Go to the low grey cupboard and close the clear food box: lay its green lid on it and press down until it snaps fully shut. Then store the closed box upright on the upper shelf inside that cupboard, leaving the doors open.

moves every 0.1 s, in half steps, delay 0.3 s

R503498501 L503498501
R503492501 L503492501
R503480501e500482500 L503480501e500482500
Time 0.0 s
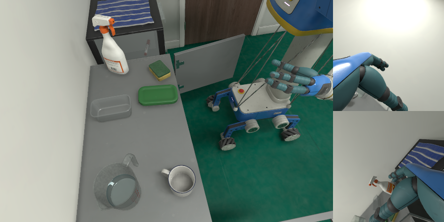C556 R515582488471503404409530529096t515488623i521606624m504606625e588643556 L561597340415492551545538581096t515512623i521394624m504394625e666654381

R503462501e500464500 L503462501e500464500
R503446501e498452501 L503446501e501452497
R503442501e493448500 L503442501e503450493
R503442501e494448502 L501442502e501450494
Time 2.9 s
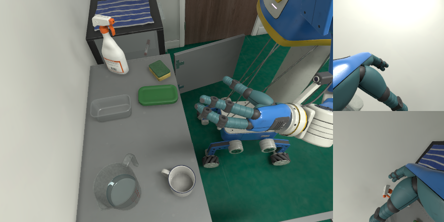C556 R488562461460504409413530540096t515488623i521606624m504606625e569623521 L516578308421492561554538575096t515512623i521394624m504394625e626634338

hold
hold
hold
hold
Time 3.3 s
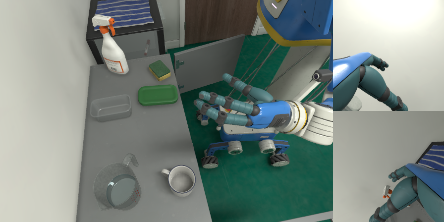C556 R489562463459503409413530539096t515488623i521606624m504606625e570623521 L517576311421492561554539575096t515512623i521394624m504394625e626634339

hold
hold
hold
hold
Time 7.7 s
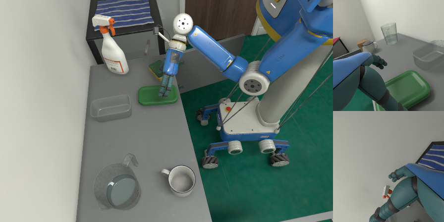C556 R489562462460503409413530539096t515488623i521606624m504606625e569623521 L483648380457590492493505600096t515518620i521389620m504387622e569637370

Lt500496502i500502502m500504502
L498504497
L495514496i500504502
L491530494500498500500t500493502i500504501m500503500
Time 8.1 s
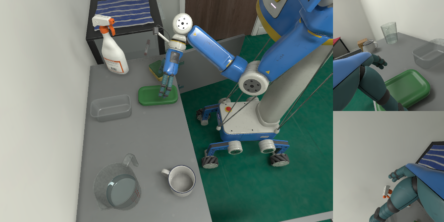C556 R489562462460503409413530539096t515488623i521606624m504606625e569623521 L483648380457590492493505600096t515518620i521389621m504388622e570637370

L487540492t500499501i500501501m500500501
L487546492t500496501i500504502m500502501
L488544494t500489502i500510503m500505501
L494536495t500502500i500499500m500499500
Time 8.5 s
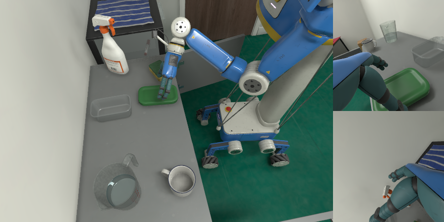C556 R489562463460503409413530539096t515488623i521606624m504606625e569623521 L481653379457590492492505600096t515512623i521392623m504392624e570637371

L498526497m500498500
L501518497t500508498i500494498
L501510497
L501504497
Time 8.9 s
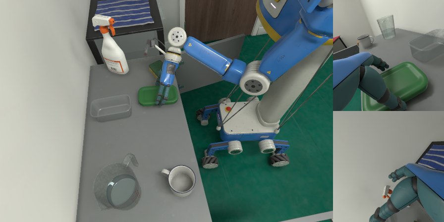C556 R489562462460503409413530539096t515488623i521606624m504606625e569623521 L479661378457590492492505600096t515512623i521393624m504392625e571638371

L502500499
hold
hold
hold
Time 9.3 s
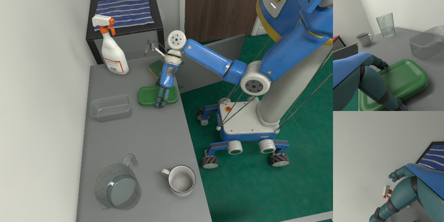C556 R489562462460503409413530539096t515488623i521606624m504606625e569623521 L479663378457590492492505600096t515514622i521395624m504392625e571638371

hold
L502494496
hold
hold
L503498498
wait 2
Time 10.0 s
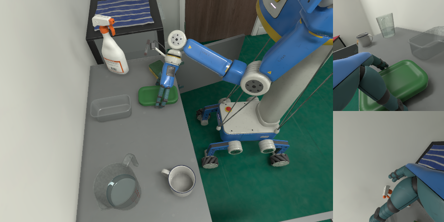C556 R489562462460503409413530539096t515488623i521606624m504606625e569623521 L479662378457590492492505600096t515514622i521394624m504392625e571638371

Lt500495502i500506501m500506500
hold
Lt500495502
Lt500501500i500496499m500506501
Lm500506501
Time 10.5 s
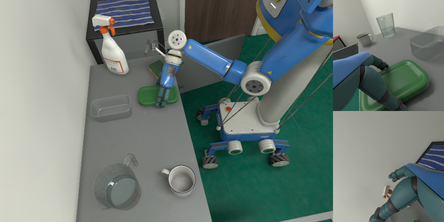C556 R489562462460503409413530539096t515488623i521606624m504606625e569623521 L480662378457590492492505600096t515512623i521400626m504396625e571638371

Lm500506500
Lm500505500
Lt500496501i500501500m500499500
Lt500489503i500505501m500501500
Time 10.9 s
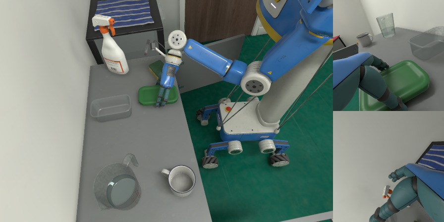C556 R489562463460503409413530539096t515488623i521606624m504606625e569623521 L480662378457590492492505600096t515513623i521397625m504402625e571638371

Lt500484504i500508502m500503500
L502494499i500507502m500506500
L502486499t499486503i500510502m500511500
L501474497i500511502
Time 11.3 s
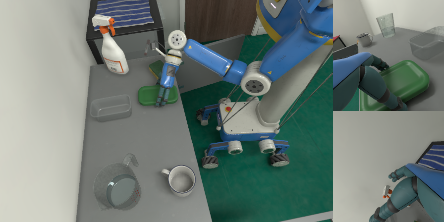C556 R489562463460503409413530539096t515488623i521606624m504606625e569623521 L480662378457590492492505600093t516509624i521400626m504401625e571638371

L501462497e485496496
L497448499502498499500t500484503i500507501m500509500e475492495
L491436501e459486494
L479432505501496497500e448478502
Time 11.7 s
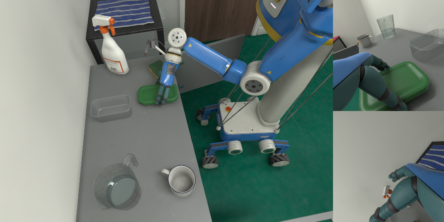C556 R489562462460503409413530539096t515488623i521606624m504606625e569623521 L479659378457590492492505600092t515510624i521402626m504403625e571638371

L468436510499494496500e443472522
L460446513499492496500e447468546
L459456514500492493500e451466556
L465470512500492493500e459468546
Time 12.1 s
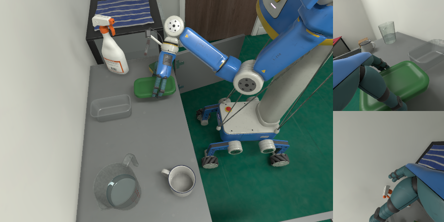C556 R489562462460503409413530539096t515488623i521606624m504606625e569623521 L476646379459591491490505599092t515509624i521402626m504403625e561634371

L472480509e467474530
L483488504500496500500
hold
L502498499500500500500
